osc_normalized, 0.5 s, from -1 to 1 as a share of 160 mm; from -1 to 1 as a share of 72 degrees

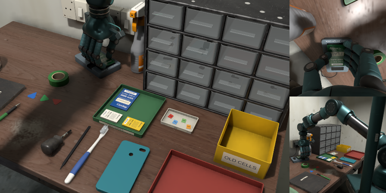R 519 500 47, -2 -1 -100, -91 -42 2, 35, tips 0 -27 144, 35 22 146, 12 26 147, -12 26 146, -35 25 147. Camera 355 -341 598, 27 72 -65, 94 -33 2

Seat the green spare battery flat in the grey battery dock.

[-0.001, -0.002, -0.072, -0.001, 0.004, -0.003, 0.69, 0.000, 0.000, 0.000, 0.000, 0.000, 0.000, 0.000, 0.000, 0.000, 0.000, 0.000, 0.000, 0.000, 0.000, 0.000]
